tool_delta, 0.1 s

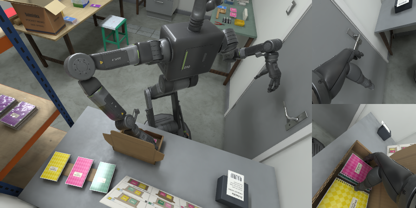R 8 840 356, -1 100 -6, 95 -1 -31, 92, tips 15 -6 125, 24 101 125, 6 101 125, -10 43 56, -22 42 50. L 710 644 700, 0 100 0, -37 0 93, 96, tips 15 12 123, 21 -106 124, 4 -106 125, -13 -107 122, -28 -104 102. Base. Camera 1689, 6 79 62, 100 -8 0

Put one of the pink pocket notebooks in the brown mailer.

R499500494500500500501t500500500i500500500m500501500r500500500l500500500 L497500495500500500500 B500500500
